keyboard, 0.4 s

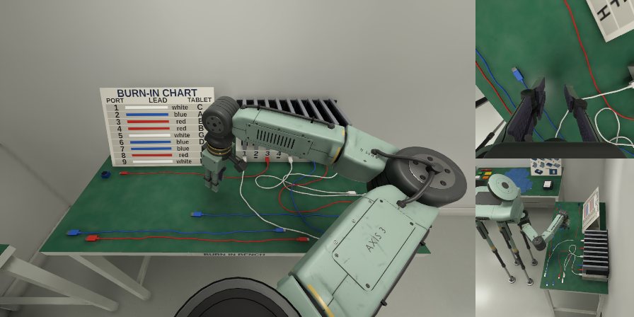R -68 460 385, -13 99 8, 52 0 85, 33. Base. Head 0 43. Camera 1352, 0 69 73, 100 0 0

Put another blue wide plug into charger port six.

> a35 f6 s47 q22 l1
